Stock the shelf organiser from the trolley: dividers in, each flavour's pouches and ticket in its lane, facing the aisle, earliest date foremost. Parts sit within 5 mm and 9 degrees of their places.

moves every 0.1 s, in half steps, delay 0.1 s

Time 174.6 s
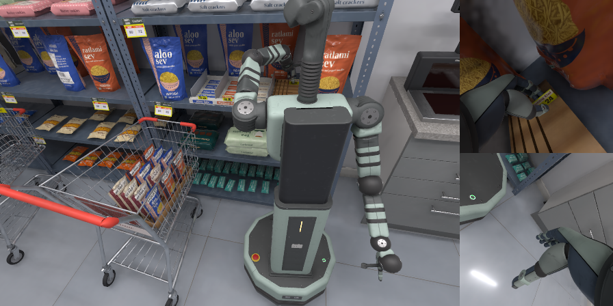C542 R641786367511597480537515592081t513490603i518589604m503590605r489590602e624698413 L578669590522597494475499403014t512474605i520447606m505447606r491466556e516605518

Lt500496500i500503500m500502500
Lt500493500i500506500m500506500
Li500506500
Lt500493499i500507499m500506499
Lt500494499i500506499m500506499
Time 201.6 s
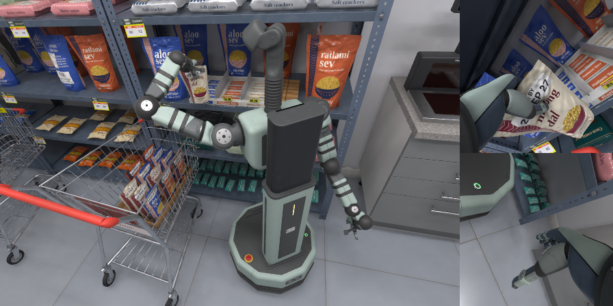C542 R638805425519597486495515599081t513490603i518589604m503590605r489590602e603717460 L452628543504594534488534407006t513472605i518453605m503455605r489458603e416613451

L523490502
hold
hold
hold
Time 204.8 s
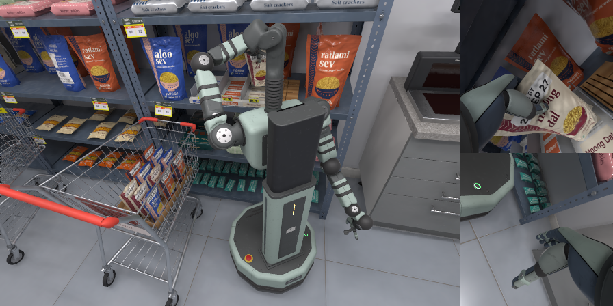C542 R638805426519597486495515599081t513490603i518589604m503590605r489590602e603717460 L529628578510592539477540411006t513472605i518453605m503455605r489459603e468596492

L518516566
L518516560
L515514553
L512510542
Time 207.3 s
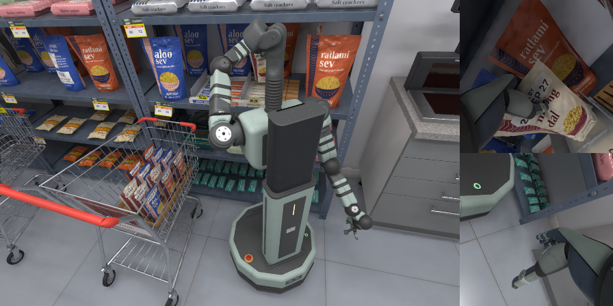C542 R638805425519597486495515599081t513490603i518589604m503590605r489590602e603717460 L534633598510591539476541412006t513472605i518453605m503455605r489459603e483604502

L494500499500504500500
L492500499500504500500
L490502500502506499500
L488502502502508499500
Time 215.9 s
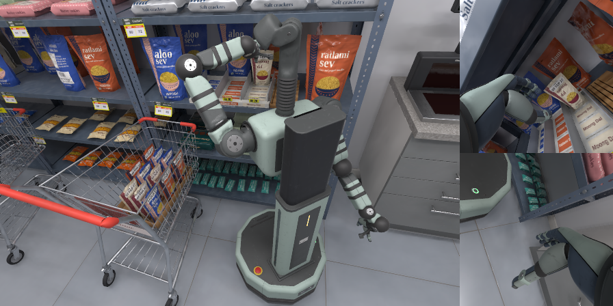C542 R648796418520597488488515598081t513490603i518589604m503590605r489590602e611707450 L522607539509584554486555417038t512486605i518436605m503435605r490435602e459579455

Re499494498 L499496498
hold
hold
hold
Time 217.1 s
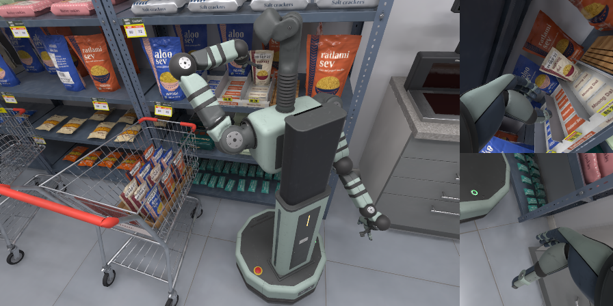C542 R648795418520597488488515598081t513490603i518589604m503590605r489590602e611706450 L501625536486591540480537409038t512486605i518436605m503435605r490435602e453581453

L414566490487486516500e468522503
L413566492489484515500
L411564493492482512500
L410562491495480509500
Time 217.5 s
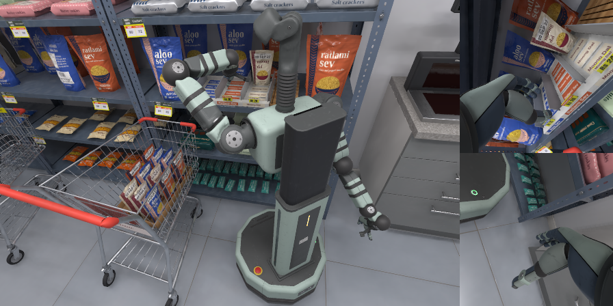C542 R648795418520597488488515598081t513490603i518589604m503590605r489590602e611706450 L482639534473592529487527405038t512486605i518436605m503435605r490435602e446586453

L409560490497478505500
L407560488500476503500
L409560487504474502500e462538495
L409560484506472501500e464538494
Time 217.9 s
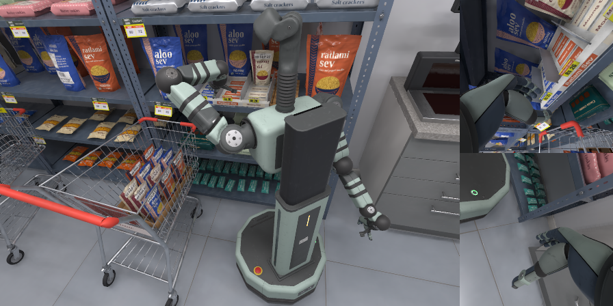C542 R648795418520597488488515598081t513490603i518589604m503590605r489590602e611706450 L463653531465591523503526404038t512486605i518436605m503435605r490435602e438593451

L409560481507470496500e473524486
L410558479509470495500e474522485
L410558473512468495500e467534486
R499500498 L412560469512468493500
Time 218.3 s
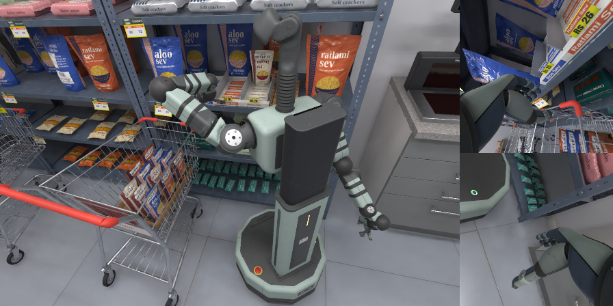C542 R648795418520597488488515598081t513490603i518589604m503590605r489590602e611706450 L443666526463590521526532409038t512486605i518436605m503435605r490435602e432599448

L414562468514466491500
L415560464514466491500
L417560459514466491500
L417558457512464490500
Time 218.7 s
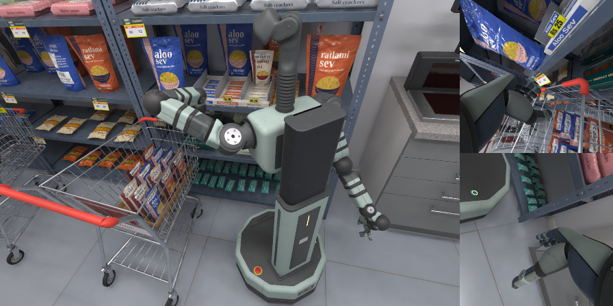C542 R648795418520597488488515598081t513490603i518589604m503590605r489590602e611706450 L425679518464591521550537422038t512486605i518436605m503435605r490435602e424609443

L419558455511464491500e473550470
L421560454508464491500
L419560453504466489500
L421558454503468487500
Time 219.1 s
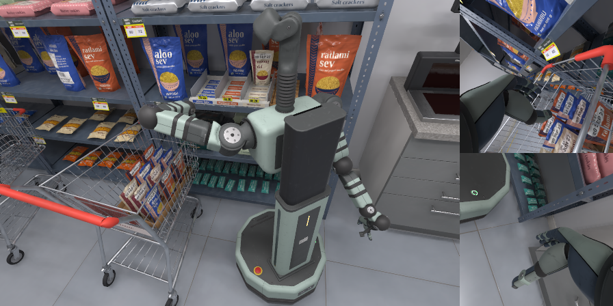C542 R648794418520597488488515598081t513490603i518589604m503590605r489590602e611706450 L408693508466593516571537440038t512486605i518436605m503435605r490435602e419619436

L419558453500468487500
L419558453497468484500
L418556454493472479500
L416554455494476477500
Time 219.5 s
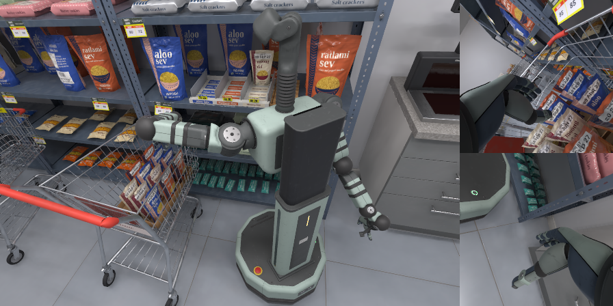C542 R648794418520597488488515598081t513490603i518589604m503590605r489590602e611706450 L390706497475596507587526458038t512486605i518436605m503435605r490435602e417626429

L419552458495482475500
L428550463496488477500e496524480
L445546471498492481500e496522493
L462540482500496487500e497520503
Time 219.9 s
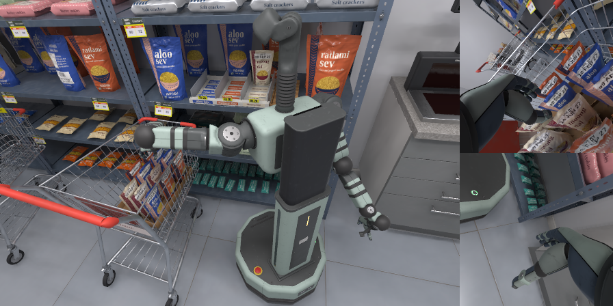C542 R648794418520597488488515598081t513490603i518589604m503590605r489590602e611706450 L375717488491600502594509467038t512486605i518436605m503435605r490435602e416630425

L481534493499498493500
L496524498
L503510500
hold
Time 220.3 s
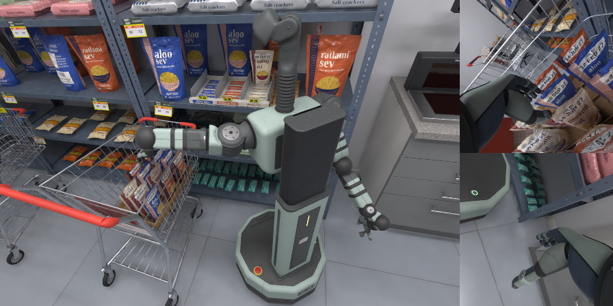C542 R648794418520597488488515598081t513490603i518589604m503590605r489590602e611707450 L373723487494600502595506468038t512486605i518436605m503435605r490435602e416633427

hold
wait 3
L504496502
hold
hold
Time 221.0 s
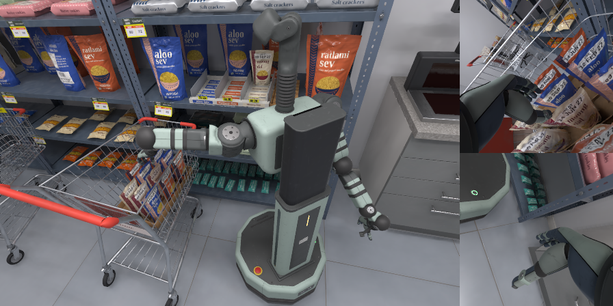C542 R648794418520597488488515598081t513490603i518589604m503590605r489590602e611707450 L373723487494600502595506468038t512486605i518436605m503435605r490435602e416632427

hold
L501508502502500499500
L503520503
L504538505
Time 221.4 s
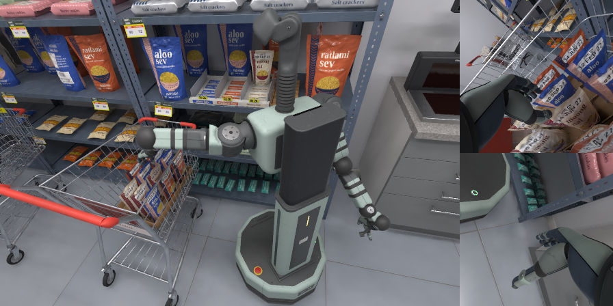C542 R648794418520597488488515598081t513490603i518589604m503590605r489590602e611707450 L373725488495600503595506468038t512486605i518436605m503435605r490435602e416633428

L504550507
L505556506
L504558505
L503556503502500499500
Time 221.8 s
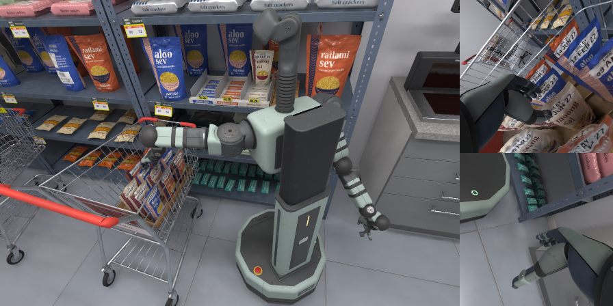C542 R648794418520597488488515598081t513490603i518589604m503590605r489590602e611707450 L374736489494600502595506468038t512486605i518436605m503435605r490435602e417638436

L503554500
L503550500500500500500
L503546500
L501534502
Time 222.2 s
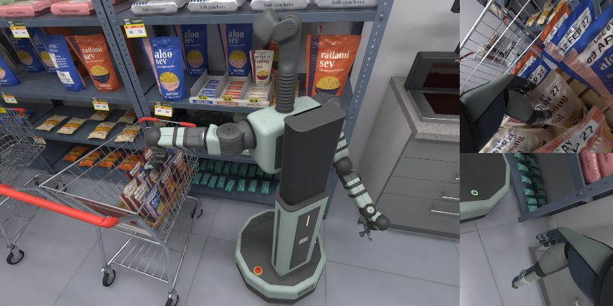C542 R648794418520597488488515598081t513490603i518589604m503590605r489590602e611707450 L374747489495600502595506468038t512486605i518436605m503435605r490435602e418645442

L503522500
hold
L502500499
L500498500
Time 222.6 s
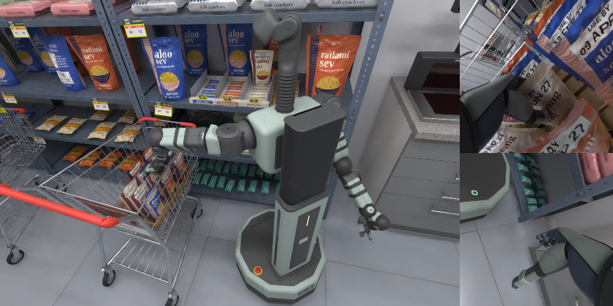C542 R648794418520597488488515598081t513490603i518589604m503590605r489590602e611707450 L374751489495600502595506468038t512486605i518436605m503435605r490435602e419647443

Lt500495500i500504500m500504500r500504500
Lt500494500i500505500m500505500r500505500
Li500506500m500505500r500505500
Lt500495500i500506500m500505500r500505500
Lt500495500i500506500m500505500r500505500
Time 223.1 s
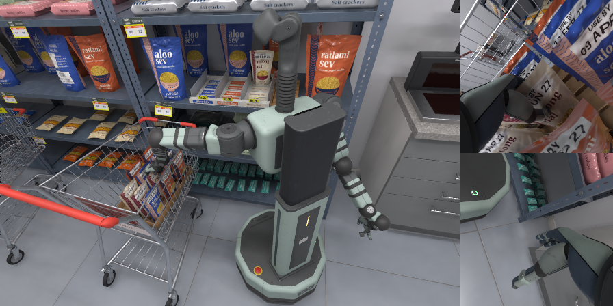C542 R648794418520597488488515598081t513490603i518589604m503590605r489590602e611707450 L374751489495600502595506468028t512481605i518441606m503440605r490440602e419647443

Lt500495500i500506500m500505500r500505500
Lt500495500i500506500m500506500r500505500
Lt500494500i500507500m500506500r500505500
Lt500493500i499507500m500506500r500506500
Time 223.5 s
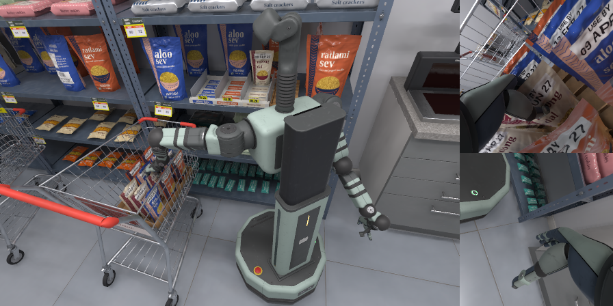C542 R648794418520597488488515598081t513490603i518589604m503590605r489590602e611707450 L374751489495600502595506468019t512477605i518447606m503446606r490445602e419647443

Lt500492499m500506499r500506500
Lt500495499i500504499m500502499r500506500
Lt501493498i500505498m500503499r500508500
Lr500507499
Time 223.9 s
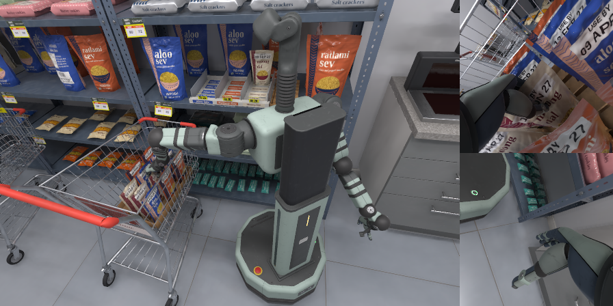C542 R648794418520597488488515598081t513490603i518589604m503590605r489590602e611707450 L374751489495600502595506468010t512474605i517451606m503450605r489451603e419647443

Lr500506499
Lt500495499
hold
hold
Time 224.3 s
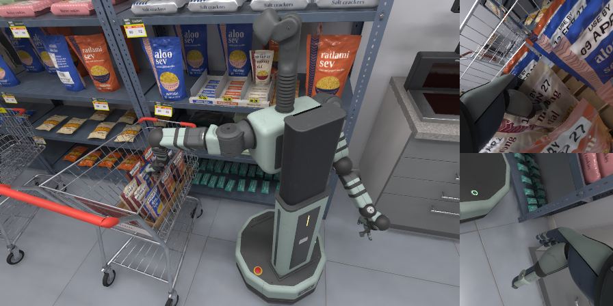C542 R648794418520597488488515598081t513490603i518589604m503590605r489590602e611707450 L374751489495600502595506468006t513471605i518453605m503452605r489457603e419647443

L502492499
L502484499
L500468500
L500454500
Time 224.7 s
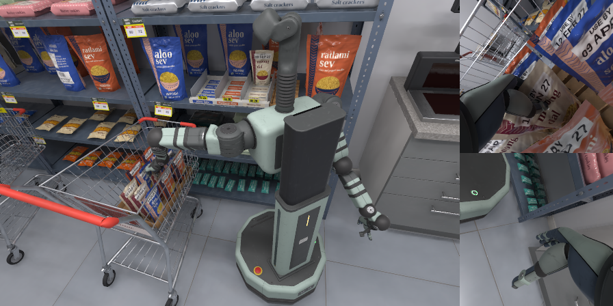C542 R648794418520597488488515598081t513490603i518589604m503590605r489590602e611707450 L374748489495600502595506468006t513471605i518453605m503452605r489457603e418645442

L500434497e491462464
L500418497e489460452
L500408497e491456455
L500404497e497456453
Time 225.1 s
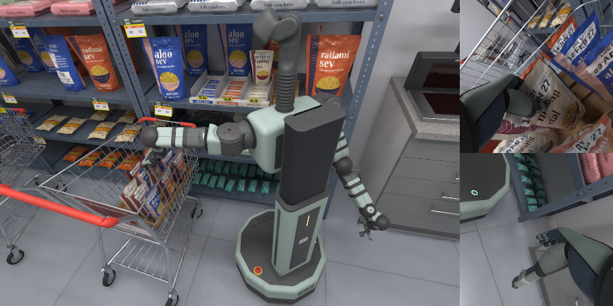C542 R648794418520597488488515598081t513490603i518589604m503590605r489590602e611706450 L373732489495600503595506468006t513471605i518453605m503452605r489457603e416636433

L502398499500500503500e497464456
L502394499
L503394497500500503500
L503394497500500503500
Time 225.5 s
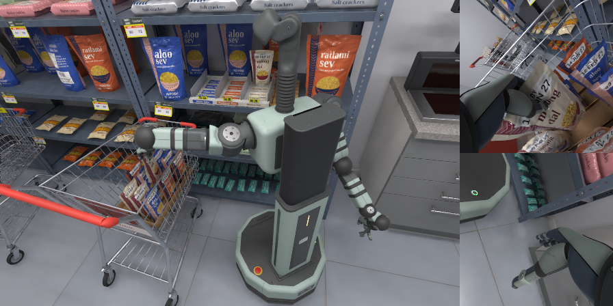C542 R648794418520597488488515598081t513490603i518589604m503590605r489590602e611707450 L374711489494600503594507468006t513471605i518453605m503452605r489457603e416629423

L502400499500500503500
L500412497500498503500
L502434499
L503458500498500501500
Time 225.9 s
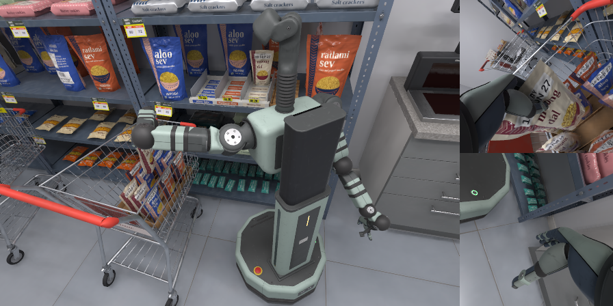C542 R648794418520597488488515598081t513490603i518589604m503590605r489590602e611707450 L374693489492600503594509468006t513471605i518453605m503452605r489457603e418624419

L503478500
hold
hold
hold
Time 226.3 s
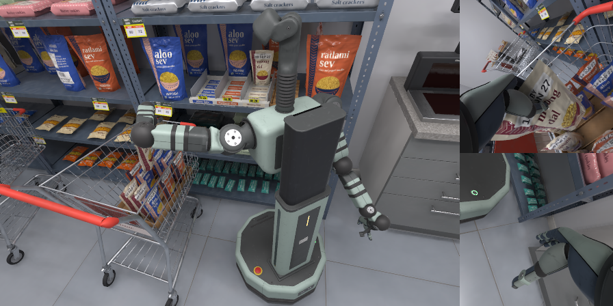C542 R648794418520597488488515598081t513490603i518589604m503590605r489590602e611707450 L374690489492600503594508468006t513471605i518453605m503452605r489457603e418623419

hold
hold
hold
hold
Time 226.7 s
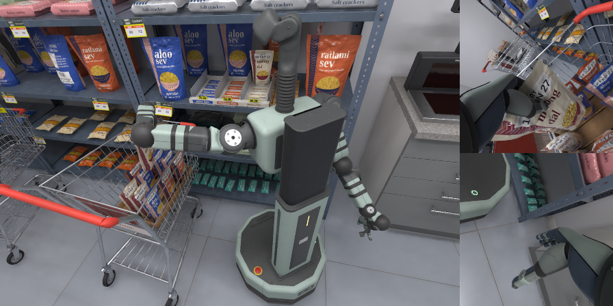C542 R648794418520597488488515598081t513490603i518589604m503590605r489590602e611707450 L374690489492600503594508468006t513471605i518453605m503452605r489457603e418623419

L508494504501502502500
L515488509501506502500
L527478517501510502500
L539470522501512502500
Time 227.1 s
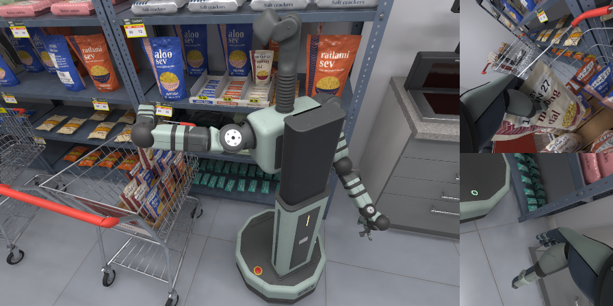C542 R648794418520597488488515598081t513490603i518589604m503590605r489590602e611707450 L376688491491600504593509464006t513471605i518453605m503452605r489457603e418622419

L551460530500516503500
L563452539501522504500
L573446544503526503500e505480512
L578442547503528503500
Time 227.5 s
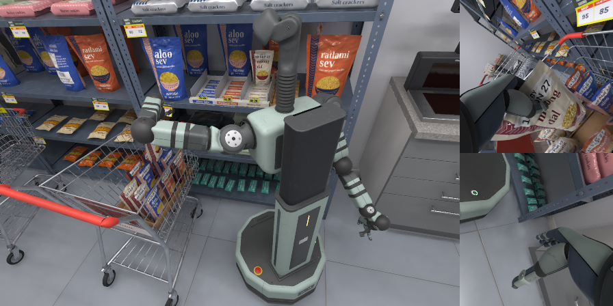C542 R648794418520597488488515598081t513490603i518589604m503590605r489590602e611707450 L389679499490599507586512451006t513471605i518453605m503452605r489457603e419618420

L581442547501528504500
L582440549503528503500
L584440548503528503500
L585442544503528503500
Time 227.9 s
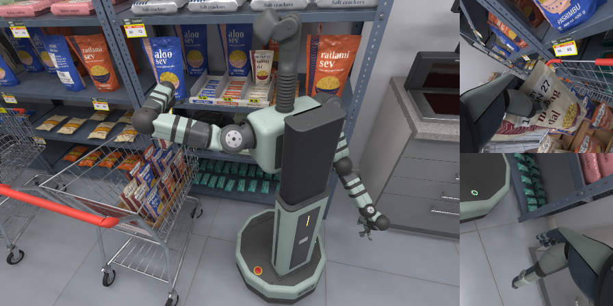C542 R648794418520597488488515598081t513490603i518589604m503590605r489590602e611706450 L406666510489599511574515434006t513471605i518453605m503452605r489457603e422610425

L587444539503528503500
L587444537503530503500
L591444534504530502500e517472517
L591446531504528502500
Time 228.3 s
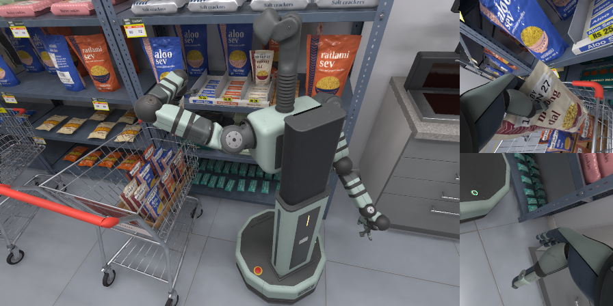C542 R648795418520597488488515598081t513490603i518589604m503590605r489590602e611707450 L424654519489598515557519420006t513471605i518453605m503452605r489457603e426602429

L591448528504528502500
L594446529505530503500
L595448527505530503500
L594450526504528502500
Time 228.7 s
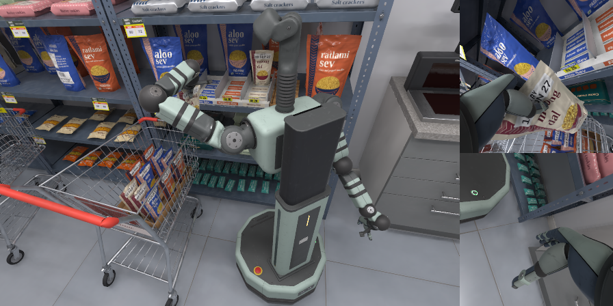C542 R648795418520597488488515598081t513490603i518589604m503590605r489590602e611707450 L444643525491597521539523411006t513471605i518453605m503452605r489457603e431595434

L594452523506528501500
L596454522506528501500e525476524
L597458521506528501500e526478528
L599460519506528501500e530476527
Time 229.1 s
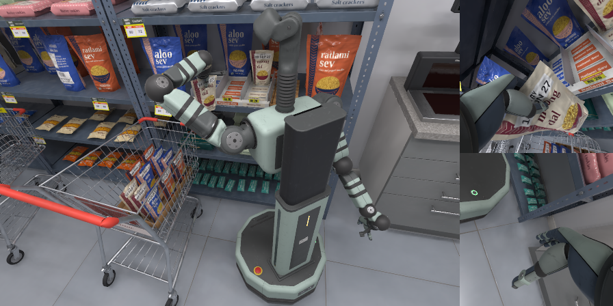C542 R648795418520597488488515598081t513490603i518589604m503590605r489590602e611706450 L464633531495596526519527406006t513471605i518453605m503452605r489457603e437589439

L601462518506528501500e533476524
L602464514506526501500e534478526
L601466512507526499500
L603470511507526499500
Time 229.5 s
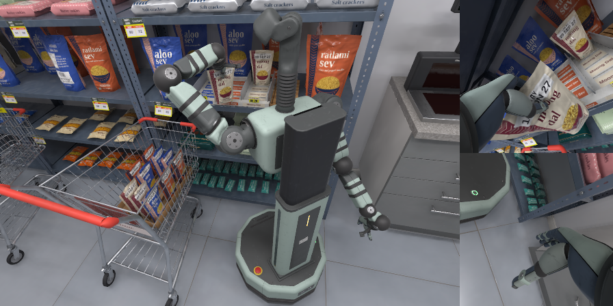C542 R648795418520597488488515598081t513490603i518589604m503590605r489590602e611707450 L486626535500595531500531405006t513471605i518453605m503452605r489457603e444584444

L601472512507524499500
L598474515507522499500
L590480524504520499500
L582486536504518499500
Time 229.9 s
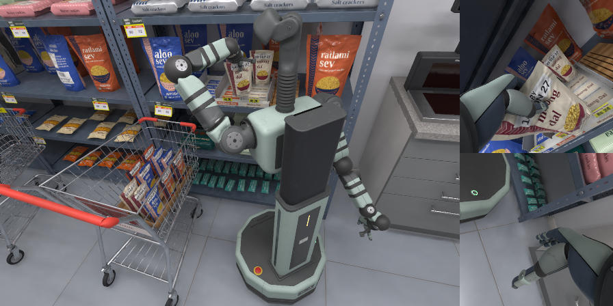C542 R648795418520597488488515598081t513490603i518589604m503590605r489590602e611707450 L507620539506594535485535408006t513471605i518453605m503452605r489457602e454580451

L568494550504514499500e542504554
L554500559503510497500e540510558
L540508568502506499500e542514556
L530514574
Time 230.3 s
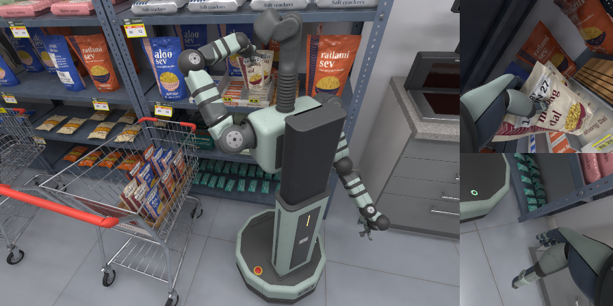C542 R648795418520597488488515598081t513490603i518589604m503590605r489590602e611706450 L520620552509593536478537410006t513471605i518453605m503452605r489457602e463582463

L523520572
L520522569
L517524564
L516524560
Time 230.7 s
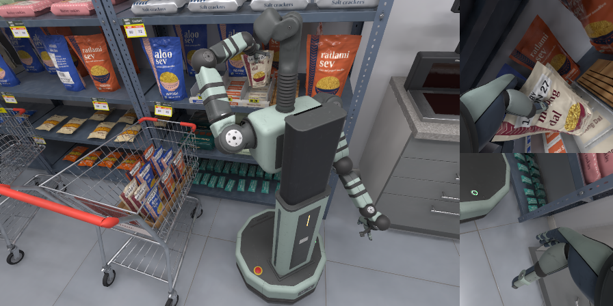C542 R648795418520597487488515598081t513490603i518589604m503590605r489590602e611706450 L524625568509593536477537410006t513471605i518453605m503452605r489457602e472586474

L516522554
L514520548
L512514539502500499500
L510512531
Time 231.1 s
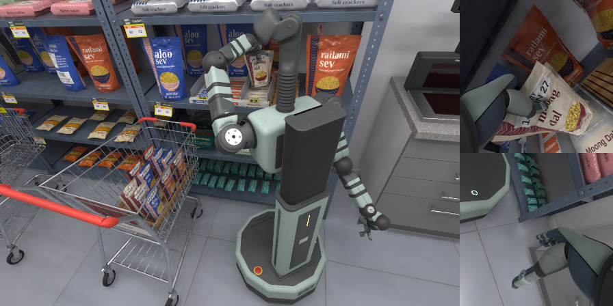C542 R648795418520597487488515598081t513490603i518589604m503590605r489590602e611706450 L527630578509593536477537410006t513471605i518453605m503452605r489457602e479591480

L507508521
L502504512
L500500503
hold
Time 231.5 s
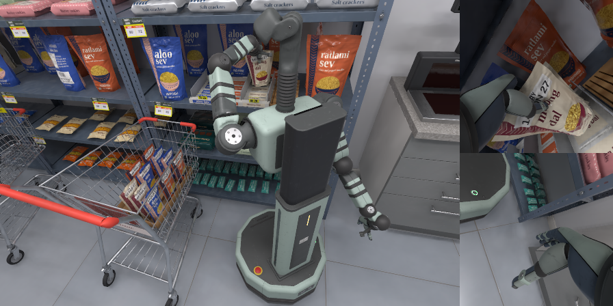C542 R648795418520597487488515598081t513490603i518589604m503590605r489590602e611706450 L528631583509593536478537410006t513471605i518453605m503452605r489457602e483594483

hold
hold
hold
hold
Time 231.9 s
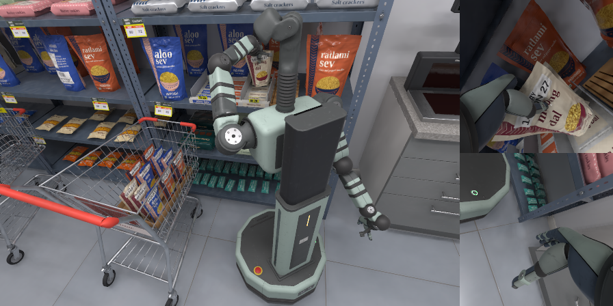C542 R648795418520597487488515598081t513490603i518589604m503590605r489590602e611706450 L528631583509593536478537410006t513471605i518453605m503452605r489457602e483594483

L496498495
hold
hold
hold
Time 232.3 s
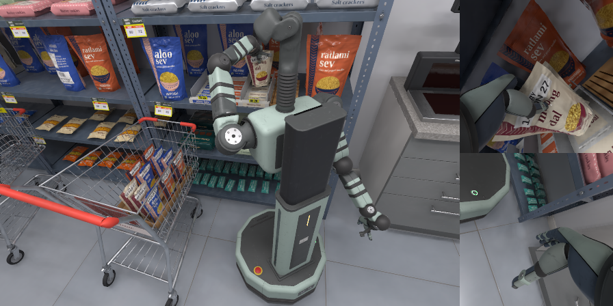C542 R648795418520597487488515598081t513490603i518589604m503590605r489590602e611706450 L528632583509593536478537410006t513471605i518453605m503452605r489457602e483594483

hold
hold
hold
hold
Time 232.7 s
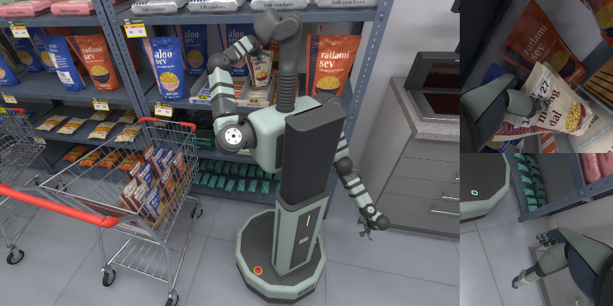C542 R648795418520597487488515598081t513490603i518589604m503590605r489590602e611706450 L528631583509593536478537410006t513471605i518453605m503452605r489457602e483594483

L499498496
hold
hold
hold
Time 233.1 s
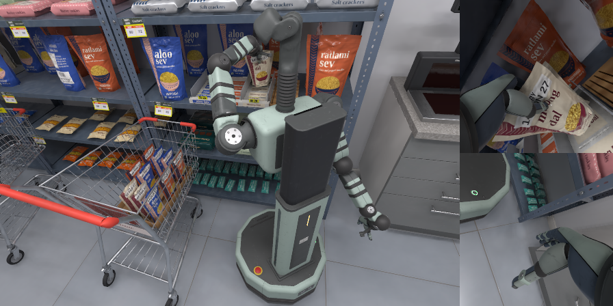C542 R648795418520597487488515598081t513490603i518589604m503590605r489590602e611706450 L528632582509593536478537410006t513471605i518453605m503452605r489457602e482594483

hold
hold
hold
hold
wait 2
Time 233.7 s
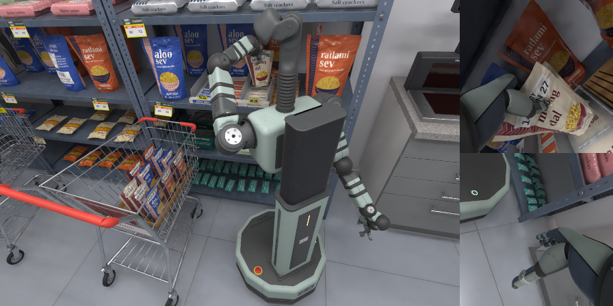C542 R648795418520597487488515598081t513490603i518589604m503590605r489590602e611706450 L528631582509593536478537410006t513471605i518453605m503452605r489457602e482594483

L497498497500502500500
L495498497500504500500
L492500496500506500500
L490500498500508500500
